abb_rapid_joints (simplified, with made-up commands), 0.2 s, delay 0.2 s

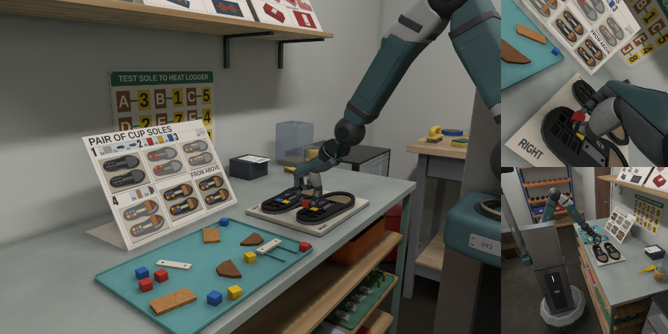R joints 94 21 130 -8 -7, 39 -476 67, -7 0 -100, 3 -100 0, 7, tips 15 31 124, 16 62 125, 6 45 63. Torso joints 630. Base. Camera 889 52 422, -73 -64 -25, -66 75 0
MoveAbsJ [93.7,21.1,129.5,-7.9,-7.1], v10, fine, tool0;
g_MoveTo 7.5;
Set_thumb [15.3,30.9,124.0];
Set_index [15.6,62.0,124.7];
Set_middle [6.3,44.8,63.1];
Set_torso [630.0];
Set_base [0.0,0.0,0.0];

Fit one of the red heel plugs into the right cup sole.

MoveAbsJ [94.8,22.5,129.5,-9.2,-7.9], v30, fine, tool0;
g_MoveTo 0.0;
Set_thumb [16.4,41.1,121.2];
Set_index [17.5,52.0,121.8];
Set_middle [6.2,44.9,63.1];
Set_base [0.1,0.0,0.0];
